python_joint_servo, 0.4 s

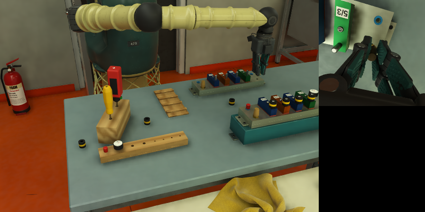R joints 103 -21 84 68 106 84 -89, 590 475 77, -1 0 -100, 7 100 0, 13. Torso joints 555. Base. Camera 1681 -320 677, -82 25 -52, 30 95 -2
arm.servo_j([1.796, -0.364, 1.458, 1.181, 1.846, 1.472, -1.555])
arm.gripper.move(0.013)
torso.move(0.555)
base.move(0.000, 0.000, 0.000)

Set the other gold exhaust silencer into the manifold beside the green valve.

arm.servo_j([1.789, -0.363, 1.453, 1.183, 1.842, 1.467, -1.555])
arm.gripper.move(0.000)
